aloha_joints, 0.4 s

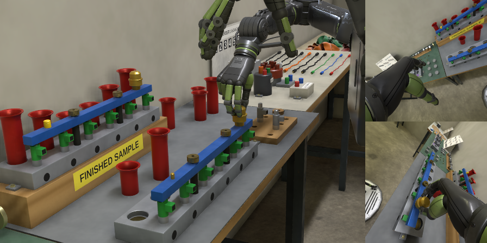R joints 108 60 -106 129 98 -45 -4, 360 -111 154, 3 3 -100, 32 95 4, 24, tips 14 22 124, 24 61 124, 5 62 123, -10 43 56, -22 41 51. L joints 123 85 -58 118 104 -114 35, 277 383 396, 0 0 -100, -100 0 0, 96, tips 15 12 123, 21 -106 124, 4 -106 125, -13 -107 122, -28 -104 102. Torso joints 415. Base. Camera 197 1100 519, 24 -92 -30, -97 -24 -4
[2.140, 1.492, -1.013, 2.060, 1.807, -1.996, 0.618, 1.00, 0.015, 0.012, 0.123, 0.021, -0.106, 0.124, 0.004, -0.106, 0.125, -0.013, -0.107, 0.122, -0.028, -0.104, 0.102, 1.877, 1.047, -1.842, 2.259, 1.712, -0.789, -0.073, 0.25, 0.014, 0.022, 0.124, 0.024, 0.061, 0.124, 0.005, 0.062, 0.123, -0.010, 0.043, 0.056, -0.022, 0.041, 0.051, 0.415, 0.000, 0.000, 0.000]

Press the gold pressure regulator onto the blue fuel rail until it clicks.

[2.140, 1.491, -1.014, 2.060, 1.806, -1.995, 0.619, 1.00, 0.015, 0.012, 0.123, 0.021, -0.106, 0.124, 0.004, -0.106, 0.125, -0.013, -0.107, 0.122, -0.028, -0.104, 0.102, 1.885, 1.043, -1.868, 2.257, 1.721, -0.789, -0.079, 0.10, 0.017, 0.043, 0.119, 0.023, 0.053, 0.122, 0.005, 0.054, 0.121, -0.011, 0.042, 0.056, -0.021, 0.041, 0.052, 0.415, 0.000, 0.000, 0.000]
